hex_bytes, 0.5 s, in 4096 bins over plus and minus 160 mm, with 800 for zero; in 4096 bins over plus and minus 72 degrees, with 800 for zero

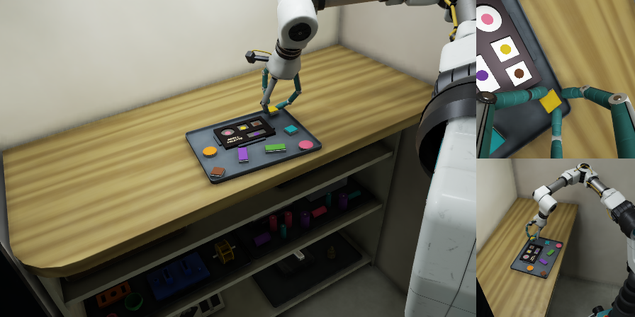R 44 540 929, -20 91 37, 56 -21 80, 25, tips 0 -20 200, 14 8 198, -17 12 200. Base. Camera 577, -5 61 79, 100 8 0

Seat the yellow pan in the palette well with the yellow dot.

9D24BF706783872869F138008008008008008008027ED7FF800800800
